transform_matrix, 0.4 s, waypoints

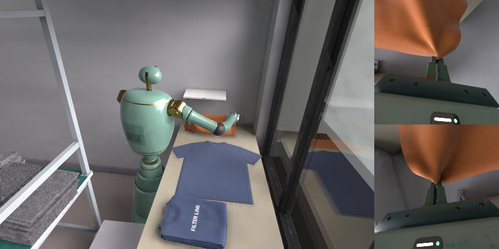R 604 -478 1011, 87 31 -38, -33 94 0, 4. L 475 -115 1008, 87 31 -39, -33 94 0, 6. Base. Camera -1182 -943 1877, 79 40 -47, 46 -89 1
right matrix: -0.359 -0.329 0.873 0.604 -0.121 0.944 0.306 -0.478 -0.925 0.005 -0.379 1.011; gripper: 0.004
left matrix: -0.369 -0.334 0.867 0.475 -0.133 0.943 0.306 -0.115 -0.920 -0.002 -0.393 1.008; gripper: 0.006
base: 0.000 0.000 0.000

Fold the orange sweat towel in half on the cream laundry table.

right matrix: -0.539 -0.327 0.776 0.576 -0.181 0.945 0.273 -0.488 -0.823 0.007 -0.569 0.974; gripper: 0.000
left matrix: -0.538 -0.333 0.774 0.448 -0.190 0.943 0.273 -0.125 -0.821 0.000 -0.571 0.972; gripper: 0.007
